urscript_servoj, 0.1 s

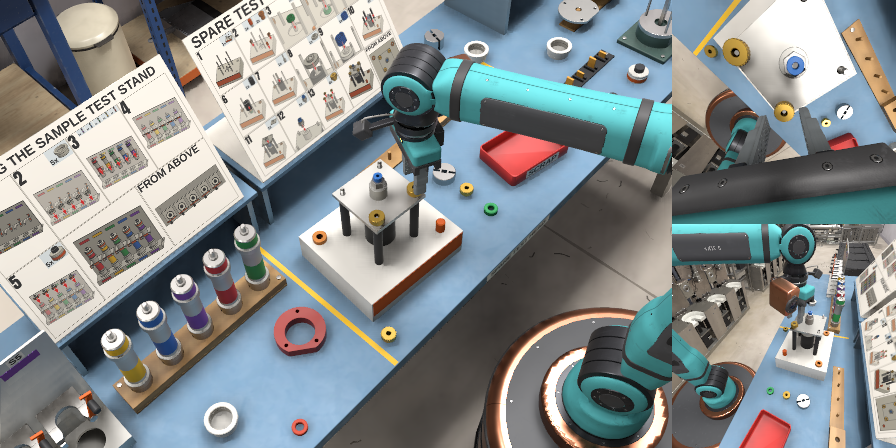R joints -5 -15 107 0 89 137, 495 37 231, 0 0 -100, 75 -66 0, 38. Camera 134 782 1216, 35 -49 -80, -86 -50 -7
servoj([-0.0857, -0.2685, 1.8664, 0.0006, 1.5467, 2.3834])
rq_move(167)

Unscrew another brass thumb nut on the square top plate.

servoj([-0.0857, -0.2707, 1.9047, 0.0006, 1.5100, 2.3830])
